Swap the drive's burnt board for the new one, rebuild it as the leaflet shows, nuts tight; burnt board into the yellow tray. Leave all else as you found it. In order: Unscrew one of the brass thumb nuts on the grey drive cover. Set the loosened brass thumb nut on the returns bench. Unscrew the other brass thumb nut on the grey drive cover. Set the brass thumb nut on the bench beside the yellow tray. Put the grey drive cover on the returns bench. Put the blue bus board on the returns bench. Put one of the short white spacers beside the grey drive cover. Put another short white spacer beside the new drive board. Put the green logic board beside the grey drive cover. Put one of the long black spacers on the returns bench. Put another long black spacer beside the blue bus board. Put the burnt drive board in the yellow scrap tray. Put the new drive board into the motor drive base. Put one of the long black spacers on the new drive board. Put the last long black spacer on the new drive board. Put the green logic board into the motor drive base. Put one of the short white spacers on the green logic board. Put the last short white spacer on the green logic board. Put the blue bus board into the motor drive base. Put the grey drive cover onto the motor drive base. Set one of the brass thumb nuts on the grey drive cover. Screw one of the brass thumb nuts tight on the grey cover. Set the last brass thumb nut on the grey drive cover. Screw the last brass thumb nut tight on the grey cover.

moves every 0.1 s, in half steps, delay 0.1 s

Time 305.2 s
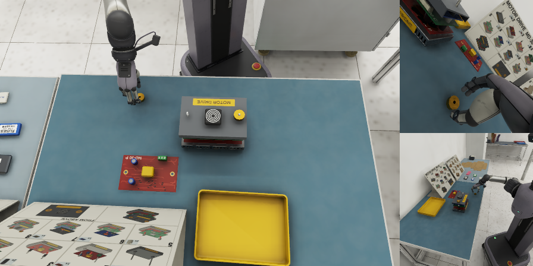C569 R445684356500600500495500400039t512514604i520565605m505565605r491534555e429653451

R544390483
R564392476
R586404467500506500500
R600418460500518500500
R613434456500536500500
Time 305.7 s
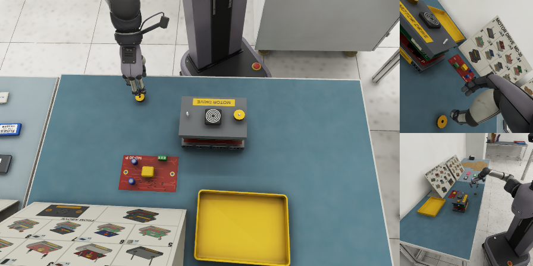C569 R456664352500600500494500400039t512514604i520565605m505565605r491534555e425647440

R619448454500552500500
R625462451500564500500
R628474451498570501500
R623482453497568500500
R615490458497562500500
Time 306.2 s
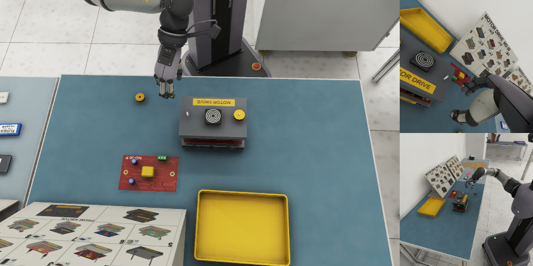C569 R480655342500600501457501410039t512514604i520565605m505565605r491534555e427635406

R606494463499556498500e595446371
R607498461500558500500e608426386
R613496456498564501500e627404399
R615496455497570503500e644398413
R609496457497574503500e650410432
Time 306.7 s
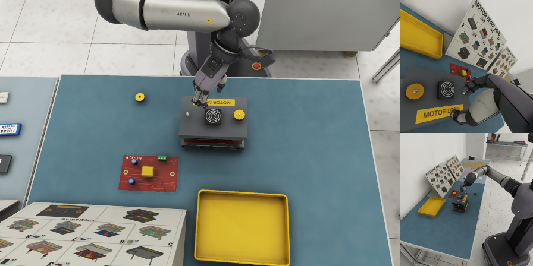C569 R502655334501600502423502436039t512514604i520565605m505565605r491534555e448621378

R590506466497574503500e638434451
R565516477497572500500e610460467
R539516487497554500500e573480481
hold
R507504499
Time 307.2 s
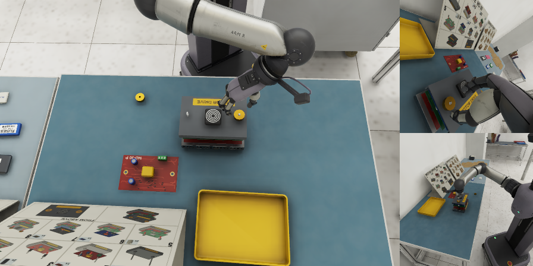C569 R517657327500600500402500480039t512514604i520565605m505565605r491534555e475608367

hold
hold
hold
R501508502t500502500i500499500m500498500
R501520502t501510499i500495500m500495499r500500499e503498500
R500534503t500505500i500497500m500497500r500501500e506494500
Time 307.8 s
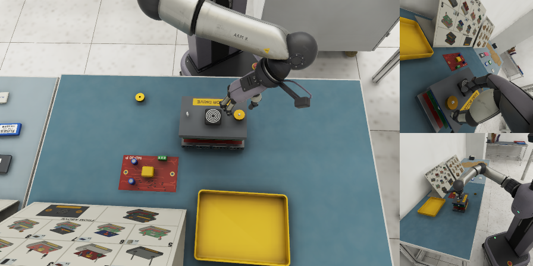C569 R518659327500600500402500481035t513516604i520564605m505564605r491534555e475608367

R500540503t500499500i501500500m500501500r500500501e507490502
R501536502i500502500m500502501r500500501e508492501
R501526502m500501500e507492502
R500514500
hold
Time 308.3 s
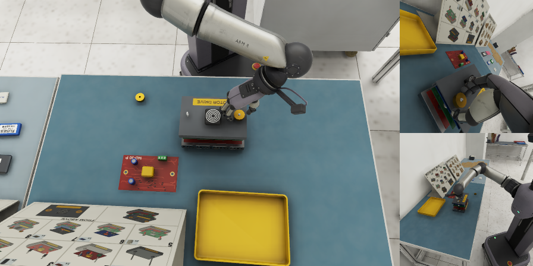C569 R518665327500600500402500481036t513515604i520563605m505564605r492534556e477606367

hold
hold
Rt500504500i500496500m500496500
Rt500505500i500495500m500495500e504492502
R503498500i500495500m500495500
Rt500504500i500495500m500495500
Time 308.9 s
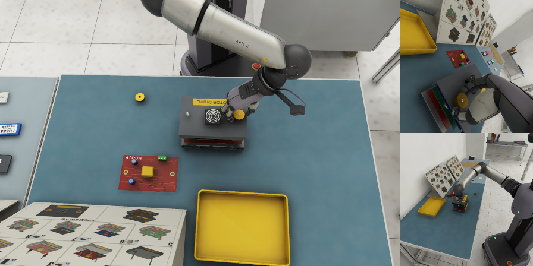C569 R518666327500600500402500481029t513518604i520560605m505560605r492534556e477606367

Rt500503500i500495500m500495500
Rt500503500i500495500m500495500
R503498503500494500500t500503500i500500499m500501500
R503498503500484500500t500501500i500498499m500499499e497484508
R503498503500458500500t501509498i499494498m500494498r500500499e486470518
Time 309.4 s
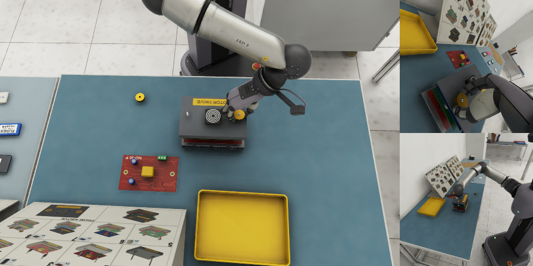C569 R518665327500600500402500479023t513521604i520557605m505557606r492534556e477605367

R501498502500432500500t501517495i499488497m500488496r500500497
R501498502500404500500t502523492i498485496m499486495
R501498502500384500500
R503498503500372500500t502523492i498486496r500500498e397520537
R503498503500366500500r500500498
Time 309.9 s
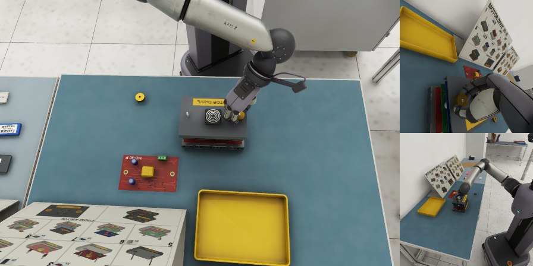C569 R517666327500600501435501424019t513523604i520555605m504554605r492534553e465602373

R503498503500366500500r500500498
R503498503500366500500t502523491r500500498
R503498503499366498500
R503498503497366500500r500500498
R503498503497366500500
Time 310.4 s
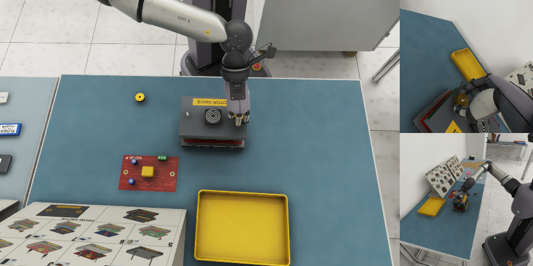C569 R518666327500600502524502403018t513523604i520555605m504554605r492534550e444614383

R503498503497366500500
R503498503499368498500t501522492r500501498
R501498502499370498500
R501498502499370498500e526496472
R501498502499368498500
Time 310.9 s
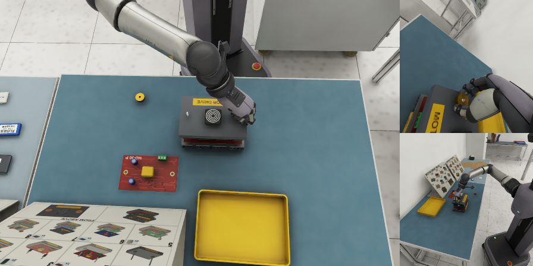C569 R517666327499600501588502452018t513524604i520555605m504555605r492535547e440620385

R501498502500366497500m501488495r500501499
R503498500500364497500
R504498502500364497500
R504498502500364497500
R503498503500374497500
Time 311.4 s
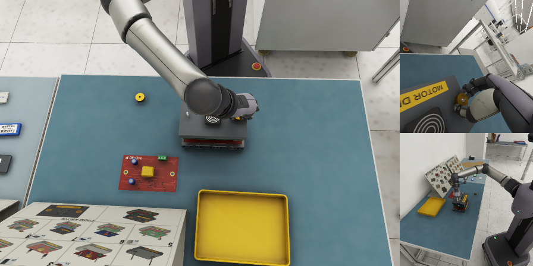C569 R517665327499600500586501550018t513524604i521555605m504555605r492536546e457615372

R503498503502390499500
R503498503502424499500
hold
R503498503500482500500
hold
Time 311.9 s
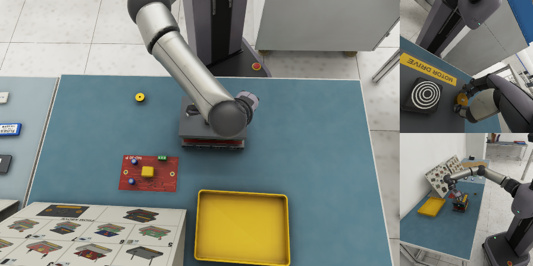C569 R517665327500600501552499586018t513523604i521555605m504554605r492536546e469614367

Rt500520493m501490496r500501500
Rt500522492
R503498503500506500500t500512497i498493498m500494498
R503498503500516500500t500502500i500499500m499499500r500499500
R501498502500538500500t500499500i500502500m499501500r500499500
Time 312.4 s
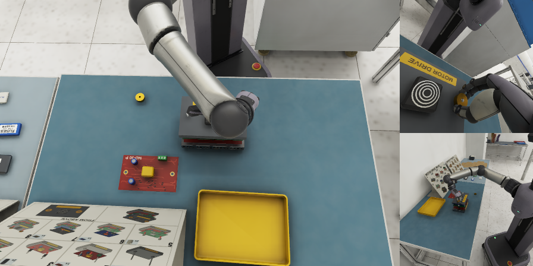C569 R518665327500600500551500586019t513522604i521555605m505554605r491537546e469614367

R501498502498568501500t500498500i500503500m500503500e439508527
R501500502498600501500t501498500i500504500m500504500
R500498503500622500500t501496500i500506500m500506500r500499502
R500498503499636498500t500496500m501505500r500499504
R501498504500642497500t500497500i499503500r500498505
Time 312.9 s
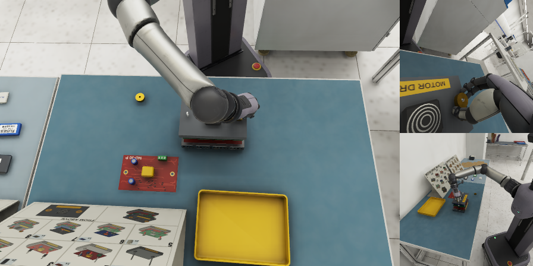C569 R517666327498600500590502543029t513518604i521560606m504559605r492535547e457615372

R503496503499642496500t499499500m501502500r500498505
R505496503499638496500r500499505e434534555
R507496502499634496500r500500504
R507496502499632496500
R506496500497634497500
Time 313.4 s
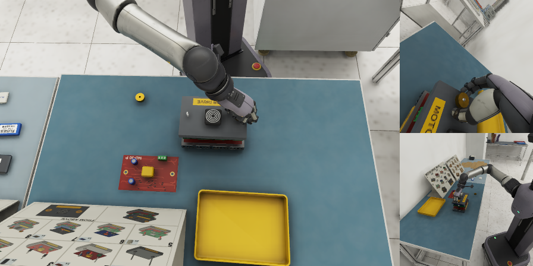C569 R517666327498600501586502450033t512516604i520562606m505562605r492533555e441620384

R504496499497636497500
R503496497496642498500
R500496497496644498500e569422460
R502496499494646500500i500499500
R502496499494646500500
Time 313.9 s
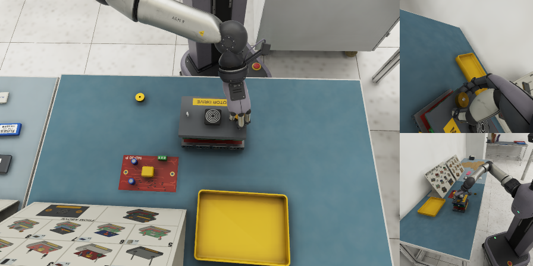C569 R517666327499600502507502400033t512516604i520562606m505562605r492534555e446612382

R504498499496646501500e624436450
R503498500497646500500
R504498502498644501500
R503498503498632501500e603490465
R505498503498614501500e589490477
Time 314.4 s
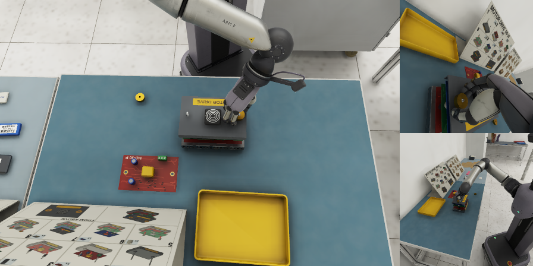C569 R517665327500600501419501442033t512516604i520561606m505562605r492534555e469599373

R503498503498578501500
hold
hold
hold
hold
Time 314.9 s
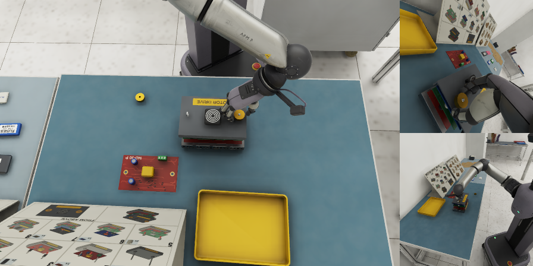C569 R518665327500600500402500481033t512516604i520561606m505562605r492534555e481598370

hold
Rt500505500i500494500m500495500
hold
Rt500505500i500494500m500495500
Rt500504500i500498500m500495500
R503498503t500504500m500495500
Rt500502499i500496499m500499499
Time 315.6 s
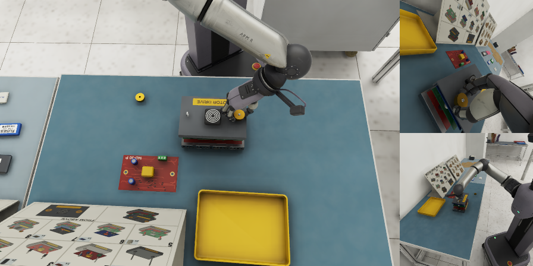C569 R517665327500600500402500481022t513521605i520557606m505556606r492534555e481598370

Rt501508498i499493498m500497498r500500499
Rt501511497i499491498m500495498r500500497
R501498502500494500500
R501498502500484500500t501511497i499491498m500494498
R501498502500460500500t501512497r500500498
R501498502500428500500t501513496i498490497r500500498
R501498502500398500500t501515496m500493497r500500498
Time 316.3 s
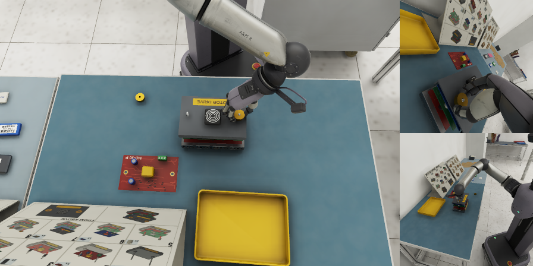C569 R518665327500600500404500473020t513523604i520556606m505556605r492534552e479598371

R501498502500376500500i498489496r500500498e403508532
R503498503500364500500t502516495i499490497r500500498
R503498503500358500500r500501498
R503496503500356500500r500501498e371566547
R503498503499354498500
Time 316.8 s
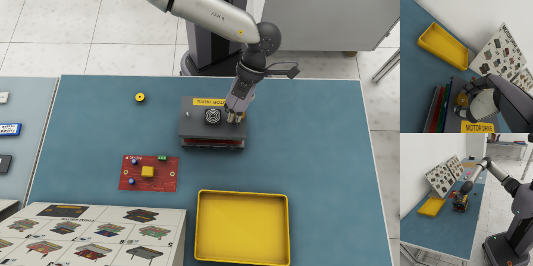C569 R517665327500600501464501407019t512523604i520555605m505555605r492534549e456602379

R503498503497356500500
R504498505497360500500
R505498503497366500500i498489497r500501499
R504498502499370498500
R503498503499372498500
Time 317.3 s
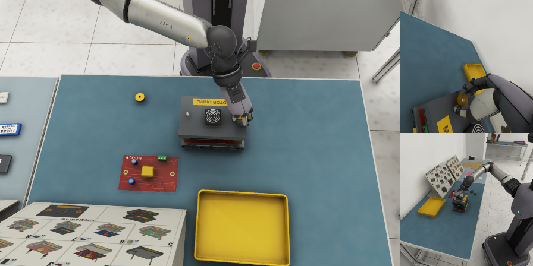C569 R517666327499600501558502419019t512523604i520556606m505556605r492535547e441617386

R501498502499372498500
R501498502499370498500
R501498502500364497500
R503498503500360497500e575482437
R503498503502356496500
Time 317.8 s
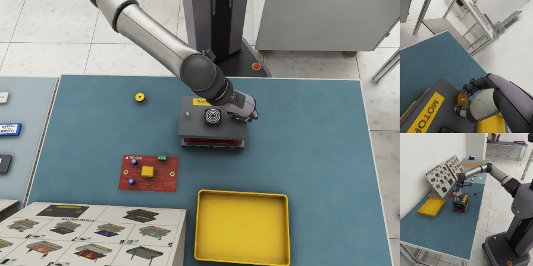C569 R517665327498600500599502486019t512523604i520556606m505556605r492536547e445616382

R503498503503354497500
R504498505503362497500
R504498505502376499500
R504498505502412499500
hold
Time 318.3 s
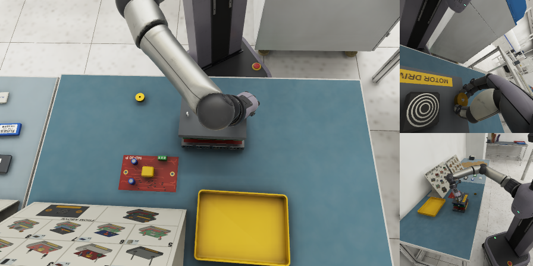C569 R517665327500600500568500573019t512523604i520556606m505555605r492536547e464613369

R501498504500478500500
hold
hold
hold
hold
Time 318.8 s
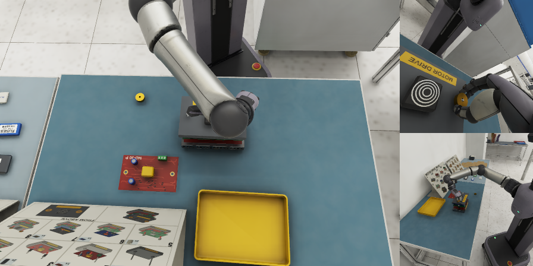C569 R518665327500600500550500587019t512523604i520555606m505555604r492536547e470613367

R503498503501512502500t502510498i499494498m500496499
R503498503500526500500t500502500i500499500m500499500
R500498503500558500500t500499500i500501500m500501500
R500498503498588501500t500498500i500503500m500503500e423504536
R500498503500616500500t501497500i500504500m500504500
R500498503500632500500t501496500i500507500m500505500r500500501
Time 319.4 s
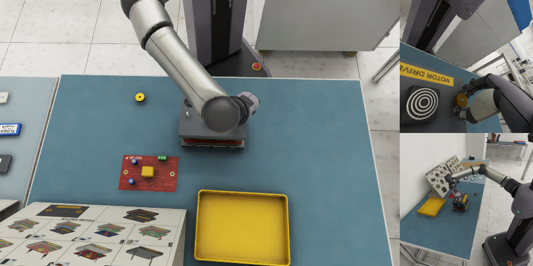C569 R518665327499600500576501565024t511520604i520557606m505557605r492536547e460613371

R500496503499640498500i500505500m500504500r500499504
R503496503500642497500t500498500m500503500r500498505e408528568
R505496503499638496500r500498506
R507496502499632496500r500499505
R507496502499628496500i500499500
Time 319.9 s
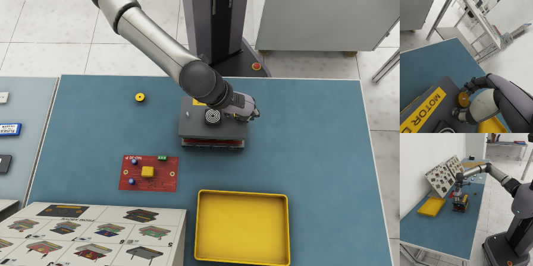C569 R517666327497600500598503483033t512517604i520562606m506561605r492534552e444616382

R507496502497626497500e483504517
R506496500497628497500
R504496499496632498500r500500501
R503494497496638498500
R502496499496642498500
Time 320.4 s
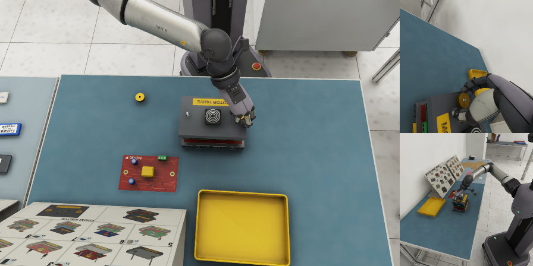C569 R518666328499600502548502412033t512516604i520562606m506562605r492533555e442615385

R502496499494644500500e605414456
R502496499496646501500
R502498499496646501500
R503498500497646500500e626466456
R504498502497640500500
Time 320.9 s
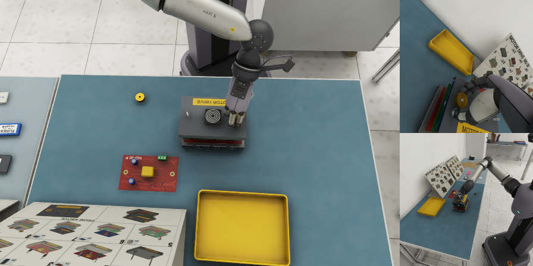C569 R517665327500600501452501412032t512516604i520562606m506562605r492533556e462598377

R505498503498628501500
R504498505498604501500e574508475
R504498505498566501500
hold
hold
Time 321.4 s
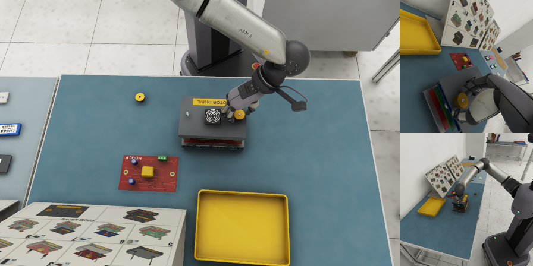C569 R518665327500600500402500479032t512516604i520562606m506562605r492533556e481597371

hold
hold
Rt500502500i500496499m500498500
Rt500505500i500494499m500496500
Ri500494500
Rt500504500m500496500
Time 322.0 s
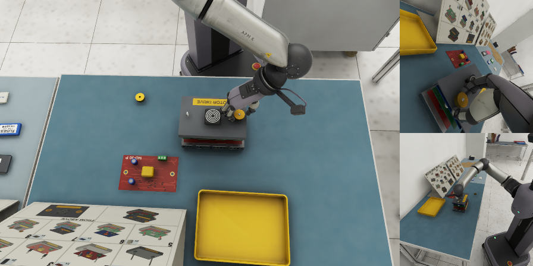C569 R518665327500600500402500481029t512518604i520559605m505560605r492533556e482597371

Rt500504500i500502500m500496500
R501498502t500504500m500496500
Rt500499500i499499500m500501500
R501498502500492500500t501504499i499495499m500498499r500500499
R501498502500478500500t501510497i499492499m500495498r500500498
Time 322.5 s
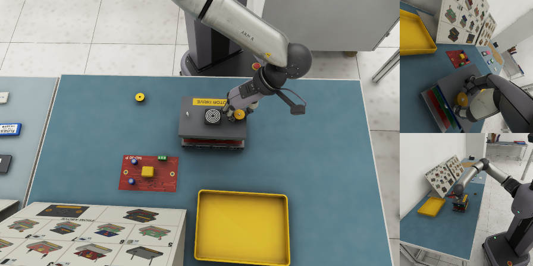C569 R518665327500600500402500481023t512522605i520559605m506557605r492533556e481597371

R501498502500450500500t501513497i499491498m500494498r500500497
R501498502500418500500t501511497i499493498e445494516
R501498502500390500500i499493498r500500498
R501498502500372500500r500500498e396512533
R501498502500362500500t501513496i499493498r500500498
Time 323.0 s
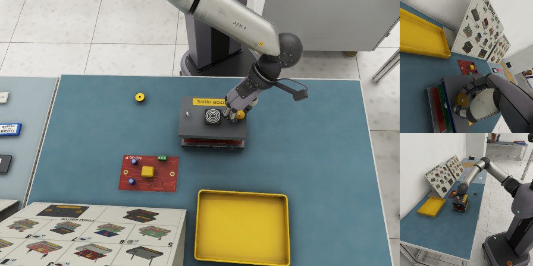C569 R517665327500600500422500438020t512523604i520556605m506556605r492534552e470596374

R503498503500356500500t502515496i499492498m499495498r500500498
R504498502500354500500t502516495i499491498m499494498r500500498e372574546
R504498502497354500500r500500498
R503498503497358500500m500494498r500501498
R503498503497362500500r500501498
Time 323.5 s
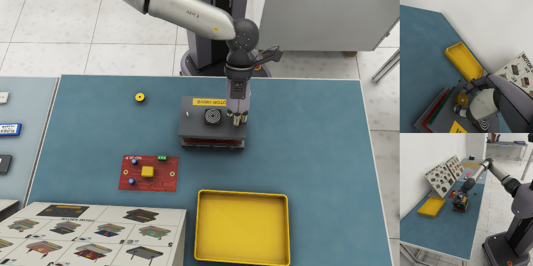C569 R517665327500600502511502401019t513523604i520556605m505555604r492534549e445610383

R504498502497368500500
R504498502499370498500
R503498500499372498500
R503498500499370498500t502515496r500501499
R501498502499368498500
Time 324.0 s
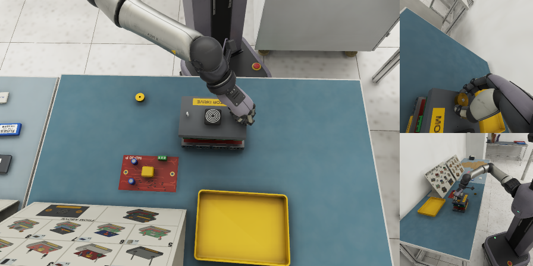C569 R517665327499600501586502448019t512524604i520556605m505556605r492535548e442617385

R503498503500364497500
R504498502500358497500e581486434
R504498502500354497500
R505498503502356496500
R504498505502366496500
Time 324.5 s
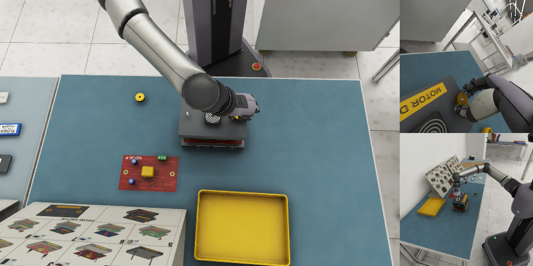C569 R517665327498600500595502531019t512524604i520556605m505556605r492535547e453614375

R504498505502386496500
R504498505502424499500
R503498503500460500500
hold
hold
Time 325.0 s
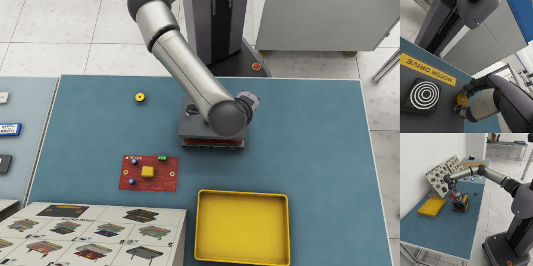C569 R518665327500600501552499585019t512523604i520556605m505555604r492535547e469613367

hold
R501498504498502501500m500496498r500501500
R501498504500512500500t500507498i500496499m500498499
R501498504500526500500t500499500i500501500m500501500r500499500
R501498504500556500500t500498500i500502500m500502500r500499500
